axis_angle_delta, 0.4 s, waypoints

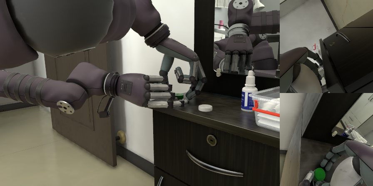R 690 -406 640, 3 0 -100, 62 -79 2, 34, tips 15 18 140, 24 67 141, 6 66 141, -9 32 70, -22 32 62. L 672 -406 634, 76 -64 -14, 64 77 1, 43, tips 15 -1 139, 15 -82 140, 7 -35 80, -9 -33 70, -22 -31 63. Camera 92 -680 789, 81 54 -21, 55 -84 -4

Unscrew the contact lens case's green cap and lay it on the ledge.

right position: 0.0 0.1 0.4; rotation: 0.03 0.03 -1.00 0.7; gripper: 3.4; thumb: 0.0 0.0 0.0; index: 0.0 0.1 0.0; middle: 0.0 0.0 0.0; ring: 0.0 0.0 0.0; little: 0.0 0.1 -0.1
left position: 0.4 0.5 0.2; gripper: 4.6; thumb: 0.0 0.2 0.0; index: 0.0 -0.3 0.0; middle: 0.0 0.0 0.0; ring: 0.0 0.0 0.0; little: 0.0 0.0 -0.1
